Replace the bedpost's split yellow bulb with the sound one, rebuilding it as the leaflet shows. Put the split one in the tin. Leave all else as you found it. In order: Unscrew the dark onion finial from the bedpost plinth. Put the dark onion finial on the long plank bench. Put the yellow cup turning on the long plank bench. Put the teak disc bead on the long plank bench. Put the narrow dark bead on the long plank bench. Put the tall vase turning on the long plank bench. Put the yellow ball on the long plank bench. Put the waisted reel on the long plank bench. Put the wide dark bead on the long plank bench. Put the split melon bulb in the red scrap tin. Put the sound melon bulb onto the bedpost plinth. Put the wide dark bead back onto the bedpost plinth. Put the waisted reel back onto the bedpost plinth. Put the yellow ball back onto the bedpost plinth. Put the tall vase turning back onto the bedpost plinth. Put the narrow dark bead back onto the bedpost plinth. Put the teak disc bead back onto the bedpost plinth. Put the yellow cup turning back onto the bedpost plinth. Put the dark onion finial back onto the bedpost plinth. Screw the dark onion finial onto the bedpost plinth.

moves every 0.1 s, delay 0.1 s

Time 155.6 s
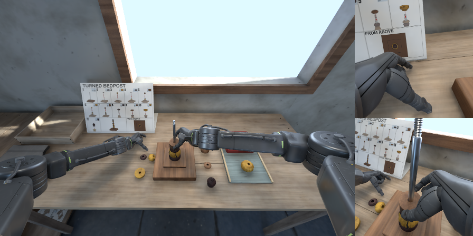C542 R501621347443582499498500600027t512511605i513564605m505537553r492535547l482535543e596571297 L458659375555582516526502403057t512508604i512413604m506463562r492466555l482467550e406586290 E500542

R500445499
R500441498
R500440498e502465502 L499497498
R500440498e501464501 L498494497e499498501
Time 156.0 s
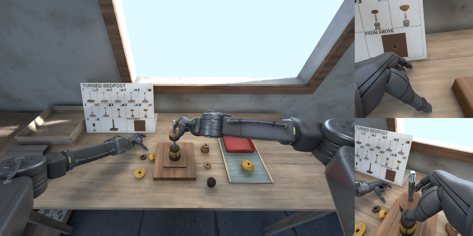C542 R501603347443582499498500600027t512511605i513564605m505537553r492535547l482535543e598559298 L458659375555582516526502403057t512508604i512413604m506463562r492466555l482467550e406586290 E500542

R500439499e500465500 L494488496e493491499
R500439499t502516498m500500499r500501499e500467499 L489481495
R506446503500501500500e501471497 L488474495
R515457511500503500500 L490467495
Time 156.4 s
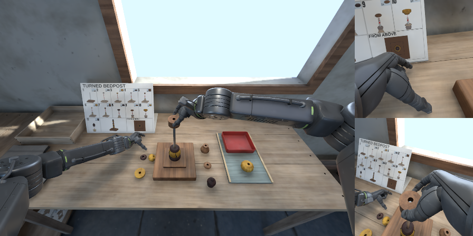C542 R501583348443582499498500600027t512512605i513564605m505537553r492535547l482535543e598548298 L456655374555582516526502403057t512508604i512413604m506463562r492466555l482467550e402582289 E500542

R526476521500505500500 L497463493
R535495529500507500500 L505462490
R542509535500509500500 L510467487500502499500
R546517539500510500500 L512474486500503497500
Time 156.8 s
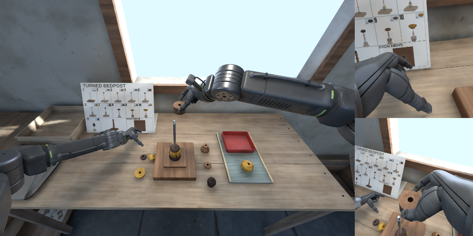C542 R511576357443582503505500600027t513512605i513564605m505537552r492536547l482535543e602547295 L456642372555582516526502403057t512508604i512413604m506463562r492466555l482467550e396575287 E500542

R548523540500511500500 L513481485501505494500
R547526540501511500500e509514494 L513486485501507491500
R546532538501512500500e506514496 L515488483501508490500
R543538536501513500500e502515499 L518487479501509489500
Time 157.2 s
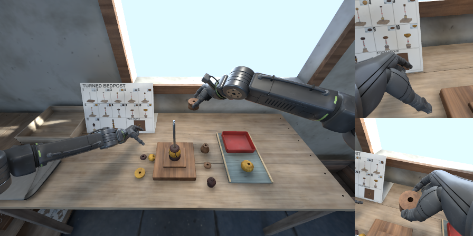C542 R527585370443582510518500598027t513512605i513565605m505537552r492536547l482535543e605551293 L460637367562577513519501402057t512508604i512413604m506463562r492466555l482467550e393573285 E500542

R538545532500511500500 L521486475501509489500
R533551528500509500500 L523485473501509489500
R527557523501506500500 L523486475501509489500
R522562517 L520488478501508490500
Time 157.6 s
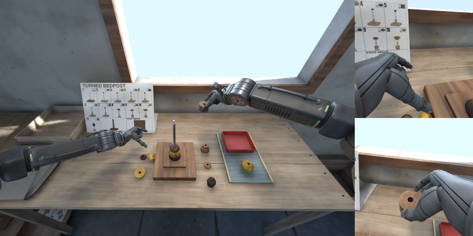C542 R538601381444582516528501596027t513512605i513565605m505537552r492536547l482535543e605558293 L467631359572569507510501400057t512508604i512413604m506463562r492466555l482467550e391573281 E500542

R515566512e489529506 L518490481501509489500
R510568507 L517492484501509489500
R504568503 L519493484501508491500
R501569500 L523494484501505494500
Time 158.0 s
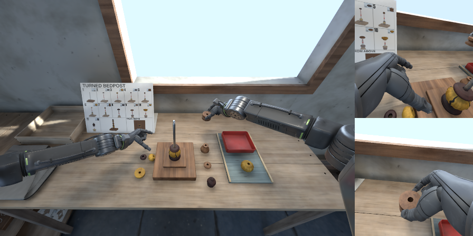C542 R543620384445582517529500596027t513512605i513565605m505537552r492536547l482535543e602568294 L472628354579561502501501400057t512508604i512413604m506463562r492466555l482467550e390573280 E500542

R500569499 L529495484
R499569498 L535497486
R500563498e475533503 L537500489
R499553498 L535503493500500499500
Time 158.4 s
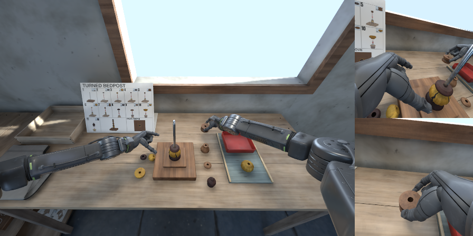C542 R543642385445582517529500596027t513512605i513565605m505537552r492536547l482535543e595580295 L482627349581558499498502400057t512508604i512413604m506463562r492466555l482467550e392580280 E500542

R499538498 L528504496
R499526497 L520504498
R499515498 L512502498
hold
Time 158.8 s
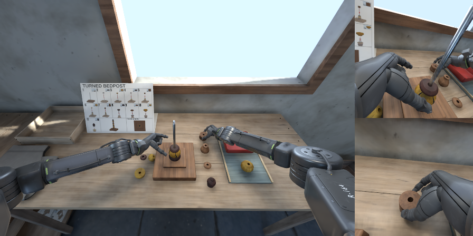C542 R543656384445582517529500596027t513512605i513565605m505537552r492536547l482535543e590586295 L491629348582557499498501400057t512508604i512413604m506463562r492466555l482467550e397586281 E500542

hold
hold
hold
Rt500510499i501491499 L512506499t500494501i500506501e509505507
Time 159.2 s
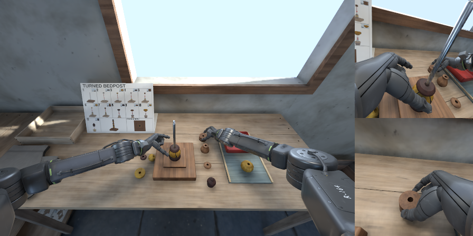C542 R543657384445582517529500596027t513512605i513565605m505537552r492536547l482535543e590587295 L492629348582557499498502400057t512508604i512413604m506463562r492466555l482467550e397587282 E500542

Rt500502500i500498500 L521512499t500488501i500512501e516513509
Rt500499500i500501500 L522514499t500487500i500514500e518516508
Rt500499500i500501500 L516512499t500490500i500511500
Rt500498500i500502500 L508507499t500490500i500511500
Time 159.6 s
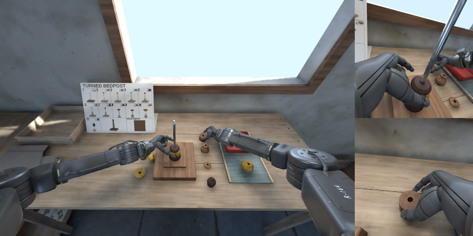C542 R543657385445582517529500596029t513510605i513566605m505537552r492536547l482535543e590587295 L497633348582557499498501400038t513496605i512427605m506463562r492466555l482467550e401590284 E500542

R500498498t500498500i500502500 Lt500488500i500512500
Rt500494500i500507500m500499502r500500501l500500501 Lt500489500i500511500
Rt500490500i500511500m500499506r500498505l500499503 Lt500500499i500502500
Rt500486500i500515500m500499507r500499504 Lt500497499i501506499m500500499r500500499l500500499
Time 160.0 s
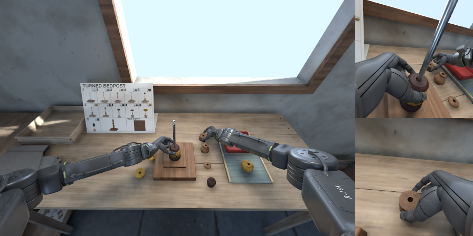C542 R543657384445582517529500596038t513504605i513574606m505536555r492535548l482535544e590587295 L499634348582557499498501400027t512489605i512435606m506463562r492466555l482467550e402592284 E500542

Rt500487499i500514499l501498504 Lt501491499i502511498m500500497r500500497l501500498
Rm500500504r500500502 Lt501488499i501512498
Rl500499503 Lt501484498i501513498m500500497l501500498
Rm500501502r500500502 L500497499t500495500i500504500m500500497r500500498l500500498
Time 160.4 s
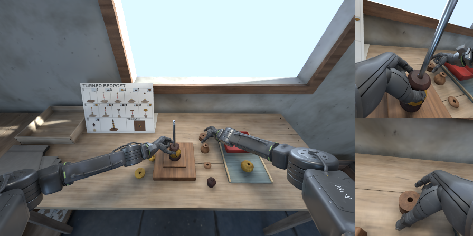C542 R543657384445582517529500596057t513492604i513587604m505536561r492534552l482533548e590587295 L499634347582557499498501400011t513479604i513447604m506463559r492466553l483467548e402592284 E500542

Rr500500502 L501493499r500500498l500500498
Rm500500501l501500501 L501485499t500501500m500500497r500500498
Rr500500502 L501476499t500499500i500499500m500500499r500499499l500499499
L500467499
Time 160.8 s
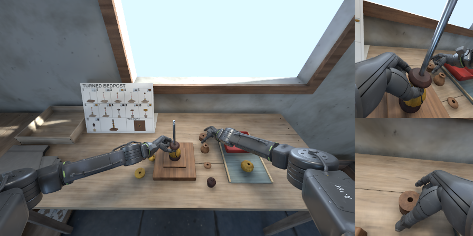C542 R543657384445582517529500596058t513491604i513587604m505536562r492534554l482532550e590587295 L499630348582557499498501400010t513477604i513447604m506463556r492466551l482467546e401590284 E500542

L500461499i500501500
L500458499i500502500
L500457499t500501500m500500501r500500501l500500501
L500456499m500500502e493471508
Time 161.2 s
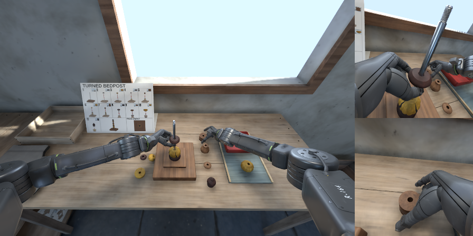C542 R543657384445582517529500596058t513491604i513587604m505536562r492534555l482532550e590587295 L499619348582557499498502400009t513477604i513448604m506463556r492466550l482466545e399582286 E500542

L500456498i499498500r500500502l500501502
L500456498i499495501m500500502
L500456498
L501459499m499500502r500500501l500500501
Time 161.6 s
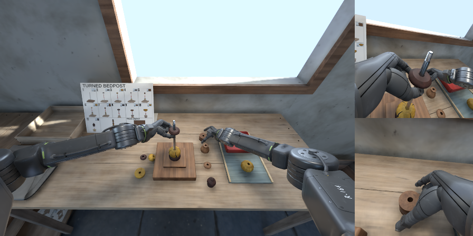C542 R543656384445582517529500596058t513491604i513587604m505536562r492534555l482532550e590586295 L499603348582557499498502400012t513478604i513444605m506463559r492466552l482467547e397573288 E500542

L501464499t500501500i500501500
L500474499i500499500r500500501
L500485499m500500501
L500493498
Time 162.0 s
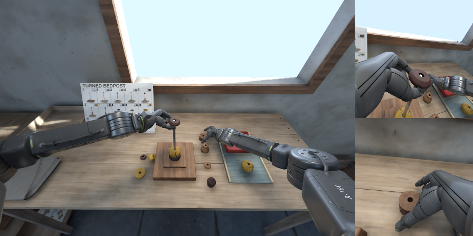C542 R543656384445582517529500596058t513491604i513587604m505536562r492534555l482532550e590586295 L499594348582557499498501400013t512479604i513444605m505463560r492466553l482467548e396568289 E500542

Ll501500501
hold
Lt500499500i500501500
L500500499t500498500i500502499
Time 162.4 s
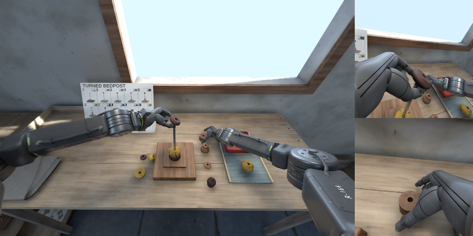C542 R543656384445582517529500596058t513491604i513587604m505536562r492534555l482532550e590586295 L499593347582557499498501400013t512479604i513443605m505463561r492466554l483467549e396568289 E500542

L500503499m500500499l500500499
L500506499t500499500i500501500r500500499
L500508499e501501501
L500510499t500502501i500497501m500500502r500500502l500500502
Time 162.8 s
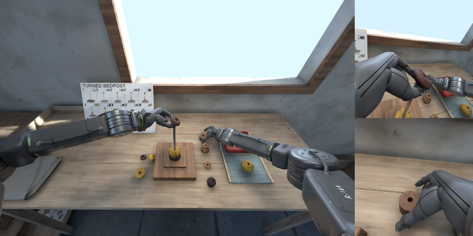C542 R543656384445582517529500596058t513491604i513587604m505536562r492534555l482532550e590586295 L499594348582557499498501400011t513477604i513444605m505463560r492466553l482467548e396568289 E500542

L500510499r500500502l500500502
L500508499
Lm500500501
hold
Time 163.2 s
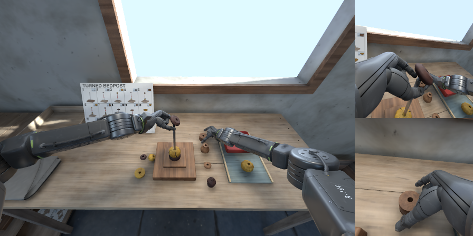C542 R543656384445582517529500596058t513491604i513587604m505536562r492534555l482532550e590586295 L499597348582557499498501400014t512479605i513442606m505464562r492466555l482467550e396569289 E500542

hold
L496497499
L492495499t500506500i499495500
L488492499t500512500i499489500
